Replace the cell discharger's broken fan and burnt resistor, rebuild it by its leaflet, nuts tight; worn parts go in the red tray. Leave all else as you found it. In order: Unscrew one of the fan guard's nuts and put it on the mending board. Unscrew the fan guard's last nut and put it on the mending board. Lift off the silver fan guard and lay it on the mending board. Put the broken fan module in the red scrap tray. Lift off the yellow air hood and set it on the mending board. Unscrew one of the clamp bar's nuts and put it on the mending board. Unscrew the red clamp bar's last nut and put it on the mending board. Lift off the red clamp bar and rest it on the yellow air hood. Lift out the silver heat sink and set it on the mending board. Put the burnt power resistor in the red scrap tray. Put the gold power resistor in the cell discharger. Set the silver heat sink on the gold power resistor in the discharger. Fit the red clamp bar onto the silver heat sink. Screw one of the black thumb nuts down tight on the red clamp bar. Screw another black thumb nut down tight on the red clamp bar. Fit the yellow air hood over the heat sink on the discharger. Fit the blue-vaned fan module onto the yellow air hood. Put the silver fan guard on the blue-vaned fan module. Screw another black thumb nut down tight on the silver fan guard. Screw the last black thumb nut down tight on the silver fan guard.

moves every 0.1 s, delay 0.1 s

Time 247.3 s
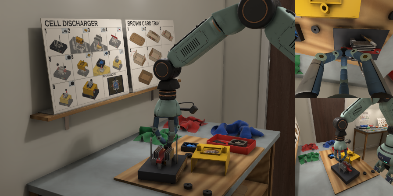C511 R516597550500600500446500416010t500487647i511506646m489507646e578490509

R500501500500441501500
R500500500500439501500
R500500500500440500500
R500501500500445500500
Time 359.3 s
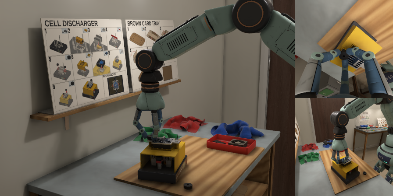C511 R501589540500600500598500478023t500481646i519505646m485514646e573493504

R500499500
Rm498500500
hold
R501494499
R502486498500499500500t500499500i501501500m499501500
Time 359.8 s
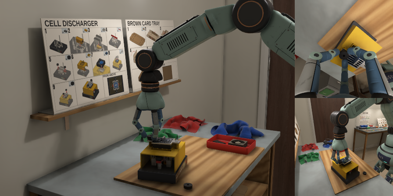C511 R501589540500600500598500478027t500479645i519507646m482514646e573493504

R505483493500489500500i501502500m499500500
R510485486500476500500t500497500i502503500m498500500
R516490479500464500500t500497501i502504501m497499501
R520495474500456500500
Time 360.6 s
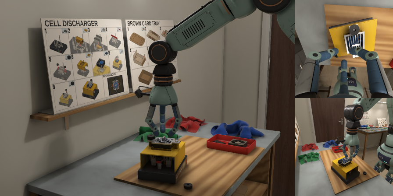C511 R512582525500600500581500559034t500475647i522512647m479513647e584479495

R519506476500453500500
R517511478500453500500
R515516480499453500500
R513521483499453499500
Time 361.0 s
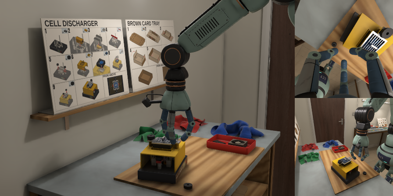C511 R520585515499600500523500597034t500475647i522512646m479513647e590474491

R510526486500453500500
R509530488500452500500
R509532489499452500500
R508532490499453500500
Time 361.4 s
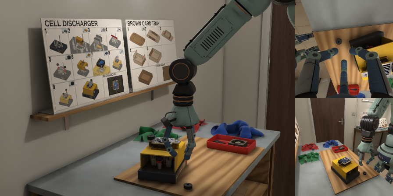C511 R525595508500600500454500589034t500475647i522512646m479513647e588475490

R507527492500461500500
R505521493500470500500
R503511496500482501500
R501505499
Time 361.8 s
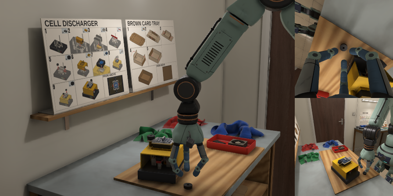C511 R528608504500600500411500545034t500475647i522512646m479513647e583479490

R501501500500499500500
R500500500
hold
R500503500
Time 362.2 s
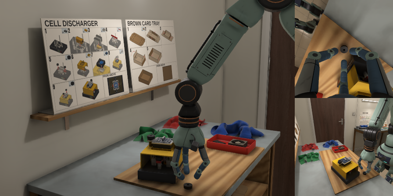C511 R528608504500600500410500543034t500475647i522512646m479513647e583479490

R500509500
R499513501
R499514501
R500513500
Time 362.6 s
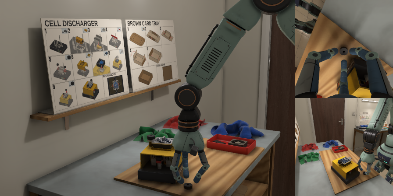C511 R528613504500600500410500543034t500475647i522512646m479513647e580482491

R500511500t500502500i498499500m502498500
R501507500t500505500i496498500m505497500
R500503500
R500501500t500505500i496498500m505497500
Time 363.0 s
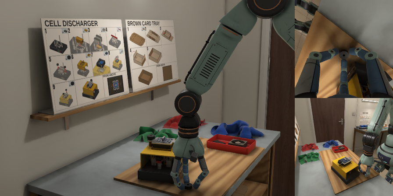C511 R528617504500600500410500543027t500479647i519511647m482511647e578483492

R500501500t500501499i499499499m502499499
R500501500t500505498i494496497m507496497
Rt500508496i489494495m511493494
Rt500509497i488494495m511493494
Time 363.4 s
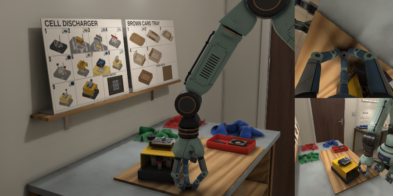C511 R528617504500600500410500543022t500481646i517510646m484509646e578483492

Ri489494495
Rt500509497m512495495
R500496500t500509496i489493494m512495494
R500489500i488493494
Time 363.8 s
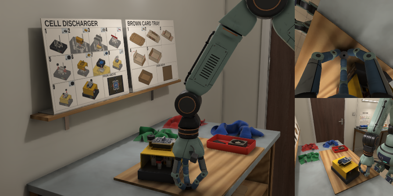C511 R528617504500600500410500543020t500482646i516510646m485508646e577483492

R500479500m512494494
R500469500
R500462500
R500457500t500509496i487492494m513494494
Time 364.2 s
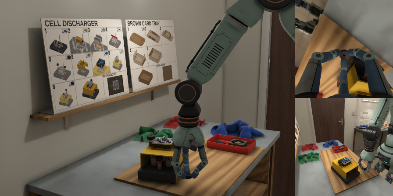C511 R528604504500600500410500543020t500482646i516510646m485508646e585477489

R500457501t500510495i486491492m515493492
R499459502t500511495i485491492
R498465505500497499500
R498476509499491499500
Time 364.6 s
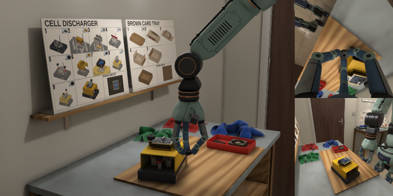C511 R528586505500600500409500541020t500482646i517510646m485509646e595470487

R497484512499477500500
R497490513500462500500
R497494514500453500500
R496497515500451500500
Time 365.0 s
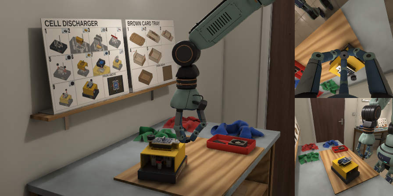C511 R527581511500600500400500493020t500482646i517510646m485509646e596470488

R496499517500450500500
R496500518500450500500
R496500519500451501500
R496500519500451501500
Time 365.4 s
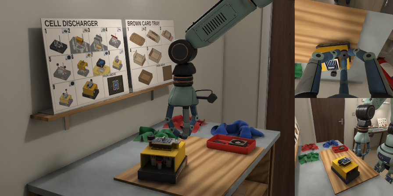C511 R525581518500600500432500427020t500482646i517510646m485509646e594472491

R496500519500450500500
R496500519500450500500
R496500520500450500500
R496500519500451501500
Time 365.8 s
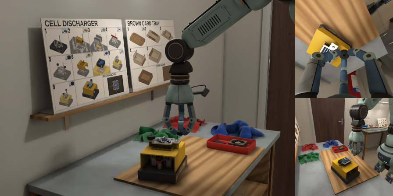C511 R524581527501600499500499400020t500482646i517510646m485509646e591474495

R496500518500454501500
R497500516500458501500
R498500511501472500500
R499500504501488500500
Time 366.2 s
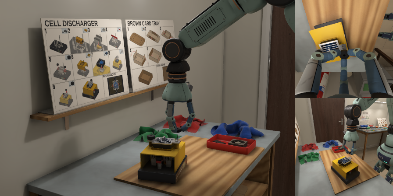C511 R522581534500600500555500416020t500482646i517510646m485509646e590476497

hold
hold
hold
R500502499
R499504499
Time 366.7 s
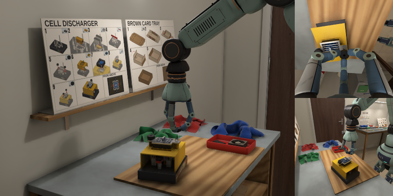C511 R522581534500600500557500418020t500482646i517510646m485509646e589476497

R499505499
R499505499
R499505499
R499505499m515494493
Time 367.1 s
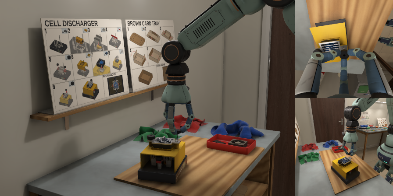C511 R522583533500600500557500418020t500482646i517510646m485509646e588477498

R500505499
R500505500
R500505500
R500505500
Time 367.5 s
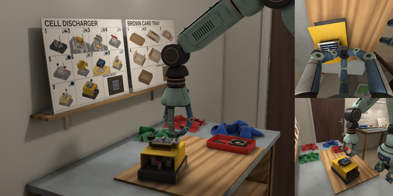C511 R522585533500600500557500418020t500482646i517510646m485509646e588478498

R500505500
R500506500
R500506500
R500505500
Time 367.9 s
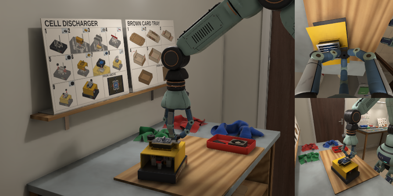C511 R522587533500600500557500418020t500482646i517510646m485509646e587478498

R500500500
hold
hold
hold
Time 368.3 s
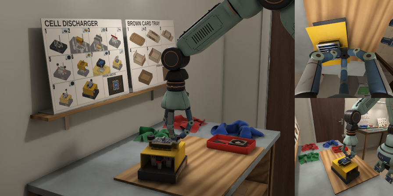C511 R522587533500600500557500418020t500483646i517510646m485509646e587478498

hold
hold
R501500500
R501499500
R500498500
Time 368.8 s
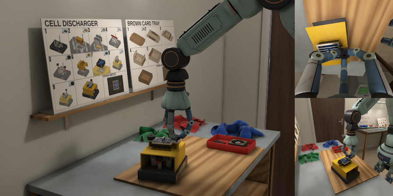C511 R522587533500600500557500418020t500482646i517510646m485509646e587478498

R500498501
hold
R501502501
R500505501
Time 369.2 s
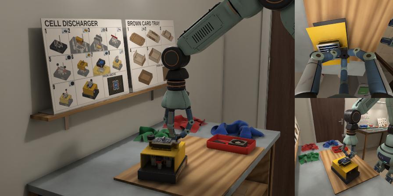C511 R522587533500600500557500418020t500482646i517510646m485509646e587478498

R500506500
R500505500
R500500500
hold
